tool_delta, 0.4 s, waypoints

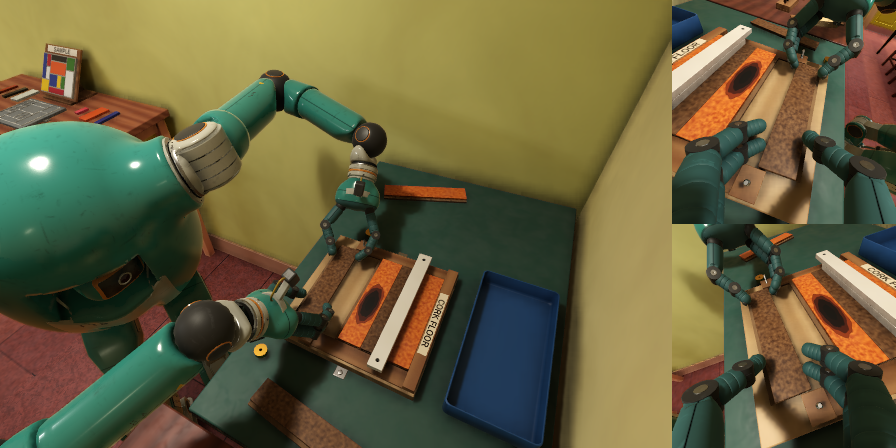R -69 554 397, 47 64 61, 72 12 -68, 39, tips 0 -29 145, 12 27 146, -12 28 147. L -4 556 524, -23 64 -73, -97 -12 20, 38, tips 0 28 145, 12 -27 146, -12 -27 146. Base. Camera 585, -3 68 74, 100 5 0

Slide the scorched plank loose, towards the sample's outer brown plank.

R501503499500500498499t500500500i500500500m500500500 L502497498500500500499t500499500i500500500m500501500 B500500500
